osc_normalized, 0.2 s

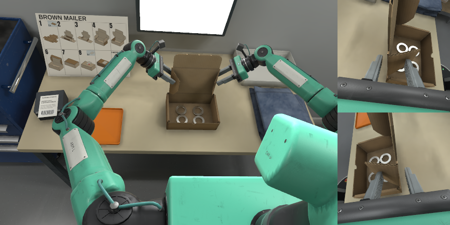R 712 -108 979, -8 76 -64, 99 0 -12, 45. L 709 106 981, -5 -77 -64, -100 -1 9, 45. Base. Camera 36 192 1733, 54 -8 -84, -2 -100 8

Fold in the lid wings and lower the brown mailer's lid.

[-0.075, 0.070, -0.006, 0.002, -0.056, 0.047, 0.19, -0.076, -0.069, -0.009, -0.007, -0.049, -0.044, 0.18, 0.000, 0.000, 0.000]
